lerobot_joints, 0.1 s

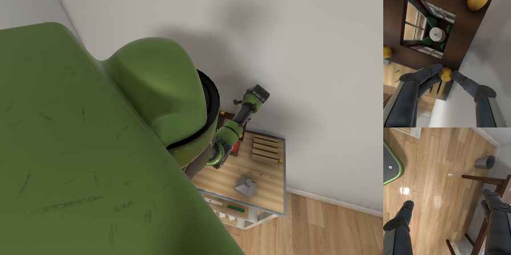R joints 21 -21 111 0 -105 -1, 339 -316 111, 40 -15 -90, 85 -31 43, 126, tips 0 -75 146, 12 74 147, -12 74 147. L joints 29 25 74 -21 -69 -144, 577 541 212, -3 -4 -100, 45 89 -5, 17, tips 0 17 145, 12 -16 147, -12 -18 146. Torso joints 842. Base. Head 68 55. Camera 61 68 998, 22 54 -82, 93 -38 0
{"right_j1.pos": 20.6, "right_j2.pos": -21.0, "right_j3.pos": 111.0, "right_j4.pos": 0.0, "right_j5.pos": -104.7, "right_j6.pos": -0.5, "right_grip.pos": 100, "right_thumb_x.pos": 0.0, "right_thumb_y.pos": -74.9, "right_thumb_z.pos": 145.6, "right_index_x.pos": 11.5, "right_index_y.pos": 73.7, "right_index_z.pos": 146.7, "right_middle_x.pos": -11.5, "right_middle_y.pos": 73.7, "right_middle_z.pos": 146.7, "left_j1.pos": 29.5, "left_j2.pos": 25.5, "left_j3.pos": 73.8, "left_j4.pos": -21.3, "left_j5.pos": -68.6, "left_j6.pos": -144.3, "left_grip.pos": 14, "left_thumb_x.pos": 0.0, "left_thumb_y.pos": 16.8, "left_thumb_z.pos": 145.0, "left_index_x.pos": 11.5, "left_index_y.pos": -16.4, "left_index_z.pos": 146.6, "left_middle_x.pos": -11.5, "left_middle_y.pos": -18.4, "left_middle_z.pos": 146.0, "t1.pos": 842.3, "forward.pos": 0.0, "left.pos": 0.0, "turn_left.pos": 0.0, "pan.pos": 67.7, "tilt.pos": 54.6}

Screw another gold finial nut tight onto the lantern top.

{"right_j1.pos": 20.6, "right_j2.pos": -20.8, "right_j3.pos": 110.9, "right_j4.pos": 0.0, "right_j5.pos": -104.7, "right_j6.pos": -0.5, "right_grip.pos": 100, "right_thumb_x.pos": 0.0, "right_thumb_y.pos": -74.8, "right_thumb_z.pos": 145.6, "right_index_x.pos": 11.5, "right_index_y.pos": 73.6, "right_index_z.pos": 146.8, "right_middle_x.pos": -11.5, "right_middle_y.pos": 73.6, "right_middle_z.pos": 146.8, "left_j1.pos": 28.7, "left_j2.pos": 26.0, "left_j3.pos": 72.9, "left_j4.pos": -25.8, "left_j5.pos": -70.6, "left_j6.pos": -135.8, "left_grip.pos": 13, "left_thumb_x.pos": 0.0, "left_thumb_y.pos": 16.8, "left_thumb_z.pos": 144.0, "left_index_x.pos": 11.5, "left_index_y.pos": -17.4, "left_index_z.pos": 146.6, "left_middle_x.pos": -11.5, "left_middle_y.pos": -19.4, "left_middle_z.pos": 146.0, "t1.pos": 842.3, "forward.pos": -0.2, "left.pos": 0.1, "turn_left.pos": 0.0, "pan.pos": 67.7, "tilt.pos": 54.6}
